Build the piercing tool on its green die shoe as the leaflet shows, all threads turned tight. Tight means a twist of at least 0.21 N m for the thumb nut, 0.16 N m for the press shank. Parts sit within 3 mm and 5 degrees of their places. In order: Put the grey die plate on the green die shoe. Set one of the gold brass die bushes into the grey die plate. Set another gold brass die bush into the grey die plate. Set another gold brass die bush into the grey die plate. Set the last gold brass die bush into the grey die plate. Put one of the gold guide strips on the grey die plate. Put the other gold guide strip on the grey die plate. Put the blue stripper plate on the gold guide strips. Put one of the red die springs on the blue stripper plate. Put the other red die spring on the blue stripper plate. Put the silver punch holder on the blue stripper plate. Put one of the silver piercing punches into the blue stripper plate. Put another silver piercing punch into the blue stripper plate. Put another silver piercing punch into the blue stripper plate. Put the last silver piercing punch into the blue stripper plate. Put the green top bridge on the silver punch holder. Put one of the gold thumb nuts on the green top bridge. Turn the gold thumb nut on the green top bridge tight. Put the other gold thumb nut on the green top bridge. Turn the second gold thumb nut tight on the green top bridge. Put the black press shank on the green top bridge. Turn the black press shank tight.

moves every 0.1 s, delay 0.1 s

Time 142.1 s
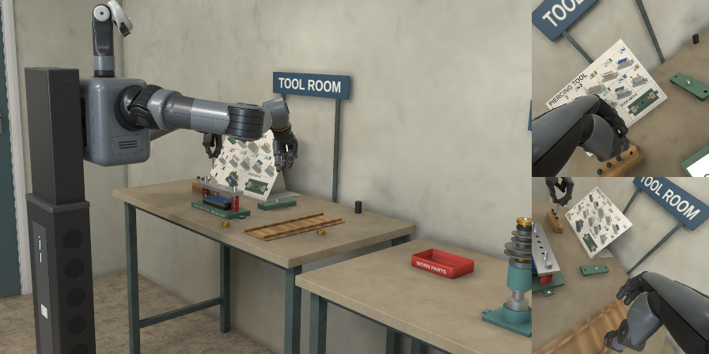C512 R514601755500600500538500593058t516509624i527584625m506584625r487540567e487551644 L449606849504600504423506436004t517464623i524442625m506445625r487458557e348596812

L506484447
L506486447
L505492447499500501500
L504510456
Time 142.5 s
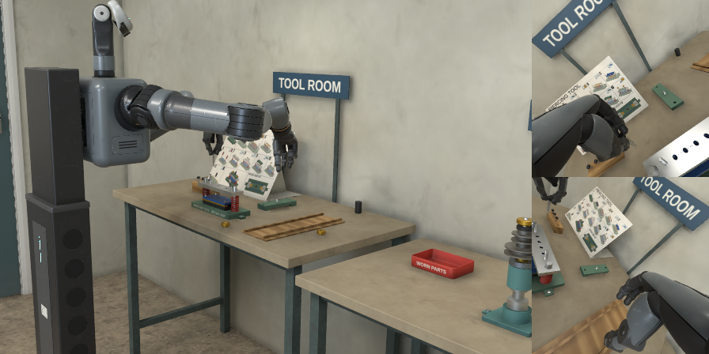C512 R514601755500600500538500593058t516509624i527584625m506584625r487540567e487551644 L451599826504600504423506436004t517464623i524442625m506445625r487458556e352599810

L504527467
L502531482
L500524494
L499514499
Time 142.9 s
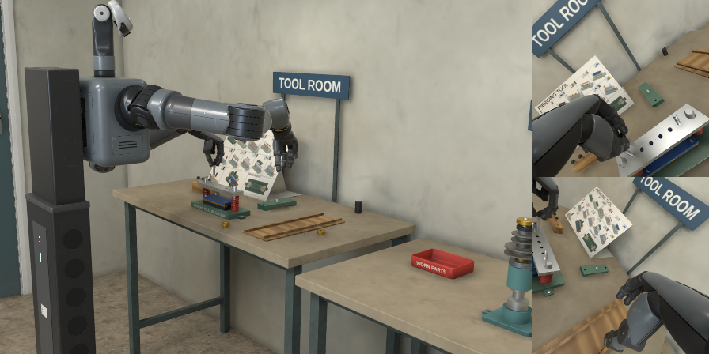C512 R514601755500600500538500593058t516509624i527584625m506584625r487540567e487551644 L453609814504600503423505436004t517464623i524442625m506445625r487458556e352603805

L500506500
hold
hold
hold
hold
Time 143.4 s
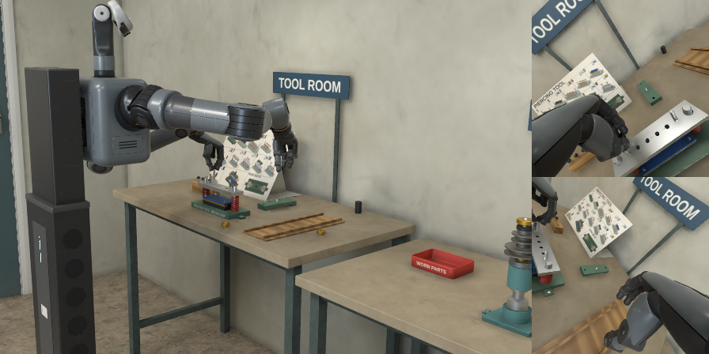C512 R514601755500600500538500593058t516509624i527584625m506584625r487540567e487551644 L453612814504600503423505436004t517464623i524442625m506445625r487458556e350604803

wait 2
L499504500502500499500e495498501
L499508499503500498500
L499511499502500499500
L499511500
